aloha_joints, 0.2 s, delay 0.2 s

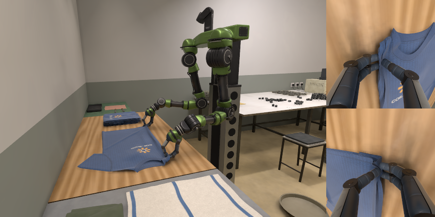R joints 19 -23 119 33 -43 138, 450 -285 807, 36 0 -93, -92 -16 -35, 0, tips 0 -7 142, 12 6 144, -12 6 144. L joints 24 -21 118 38 -47 132, 448 311 807, 36 0 -93, 92 -15 36, 1, tips 0 10 143, 12 -9 145, -12 -9 144. Torso joints 608. Base. Camera 747 1244 1308, -28 -93 -22, -96 29 -2
[0.427, -0.372, 2.062, 0.668, -0.812, 2.297, 0.01, 0.000, 0.010, 0.143, 0.012, -0.009, 0.145, -0.012, -0.009, 0.144, 0.324, -0.393, 2.079, 0.575, -0.754, 2.403, 0.00, 0.000, -0.007, 0.142, 0.012, 0.006, 0.144, -0.012, 0.006, 0.144, 0.608, 0.000, 0.000, 0.000]

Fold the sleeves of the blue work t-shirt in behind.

[0.430, -0.375, 2.066, 0.671, -0.815, 2.294, 0.26, 0.000, 0.028, 0.145, 0.012, -0.028, 0.147, -0.012, -0.028, 0.146, 0.325, -0.398, 2.085, 0.576, -0.750, 2.413, 0.24, 0.000, -0.028, 0.146, 0.012, 0.027, 0.147, -0.012, 0.027, 0.147, 0.608, 0.000, 0.000, 0.000]
